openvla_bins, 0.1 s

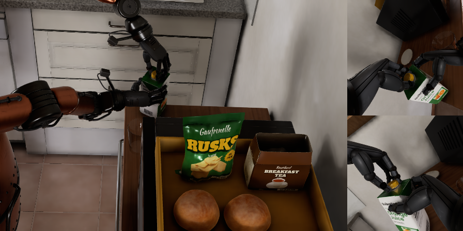R -59 -95 1557, 50 -51 70, 86 37 -34, 58, tips 18 3 105, 16 75 105, 2 74 105, -10 73 102. L -56 -128 1534, -2 68 74, -82 -43 37, 18, tips 13 -27 106, 23 -57 108, 3 -58 109, -11 -51 102. Camera 2019, 9 -73 -68

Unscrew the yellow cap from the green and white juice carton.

128 128 128 128 128 128 138 128 129 127 128 128 128 128 128 128 128 128 128 128 128 128 128 128 128 10 128 134 131 128 125 129 128 124 129 128 128 128
